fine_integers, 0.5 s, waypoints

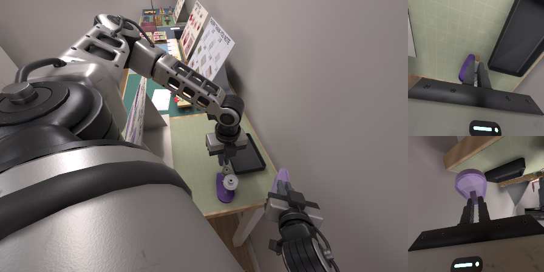R 411 112 87, 72 56 -41, -61 79 0, 11. L 340 288 71, 0 -1 -100, 92 -39 0, 8. Base. Head 53 47. Camera 88 64 542, 42 55 -73, 80 -61 0
41077,11239,8713,-6527,19132,4212,1096,33975,28786,7128,26167,17265,-26,796,0,0,0,9206,8138

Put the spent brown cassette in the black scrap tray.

41088,11241,8704,-6527,19136,4213,0,44080,32673,7231,23988,20298,32,47,-33,7,-1,9203,8137
